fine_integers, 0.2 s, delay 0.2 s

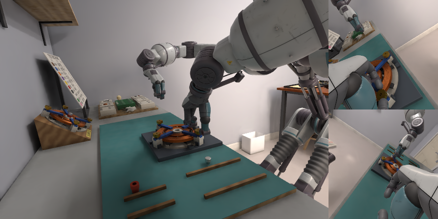R 640 -316 124, 0 1 -100, -1 100 1, 17, tips 24 32 133, 25 84 135, 9 54 92. L 639 96 69, -1 1 -100, -3 100 1, 13, tips 25 -34 133, 26 -82 135, 9 -55 91. Base. Camera 923 626 313, -30 -92 -25, -94 33 -9
64010,-31581,12383,89,-31371,-95,1687,2441,3169,13303,2548,8409,13476,888,5384,9229,63853,9612,6870,529,-31273,-216,1344,2468,-3433,13282,2598,-8169,13520,852,-5466,9103,0,0,0

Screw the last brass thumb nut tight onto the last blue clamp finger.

64036,-31601,12389,92,-31372,-79,1677,2360,3225,13307,2511,8410,13466,889,5385,9241,63874,9723,6942,7233,-30529,-19,1373,2455,-3431,13281,2647,-8132,13516,851,-5453,9245,-2,-1,1
